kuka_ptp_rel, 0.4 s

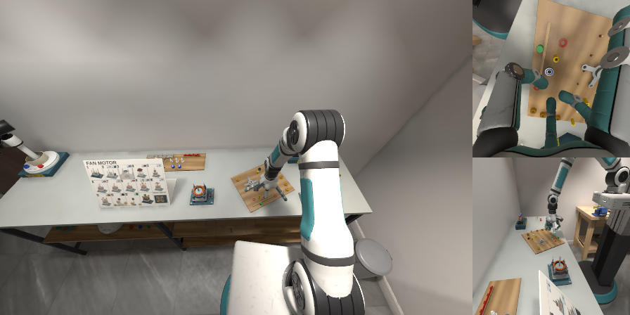R joints -9 46 112 1 22 17, 525 80 935, 0 0 -100, 99 -14 0, 27, tips 0 -22 133, 112 -37 130, 12 17 132, -13 18 132, -113 -37 129. Torso joints 866. Base. Camera 20 197 1808, 64 8 -76, 12 -99 0

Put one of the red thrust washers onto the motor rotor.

PTP_REL {A1 7.02, A2 5.95, A3 -2.93, A4 0.13, A5 -2.96, A6 -2.01}
